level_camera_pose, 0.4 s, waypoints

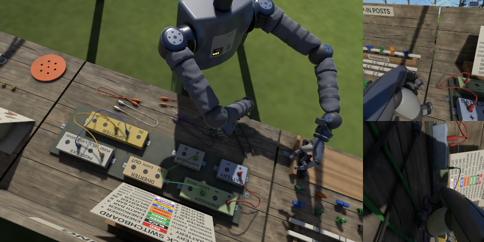R 276 1067 449, -68 73 7, -10 0 -99, 1, tips 15 36 124, 15 59 126, 7 43 71, -10 40 63, -21 39 57. L 562 870 239, -63 75 -20, -17 12 98, 16, tips 14 -25 124, 15 -69 126, 6 -43 74, -9 -40 66, -21 -39 60. Base. Camera 1081, 8 90 43, 100 -9 0
R569767362432573507490500401001t500500500i500500500m500500500r500500500l500500500 L641717310437575480483512598016t500500500i500500500m500500500r500500500l500500500 B500500500

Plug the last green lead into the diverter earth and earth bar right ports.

R569759362432573507490500401000t501512497i502487496m500500495r500500495l500501496 L641717310437575480482512598017
